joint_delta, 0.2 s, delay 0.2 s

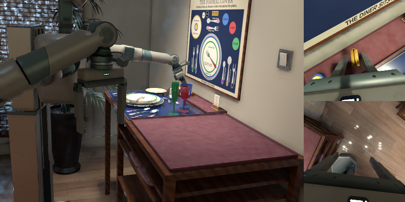R joints 108 105 -79 130 -74 115 -102, 274 -550 222, 0 0 -100, -77 -64 0, 128. L joints 76 63 -83 48 103 -55 -28, 734 703 29, 49 -7 -87, -14 -99 0, 54. Torso joints 656. Base. Camera 380 -1439 532, 4 97 -26, 100 -3 4

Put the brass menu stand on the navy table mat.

L500502499505496503504494 B500500500
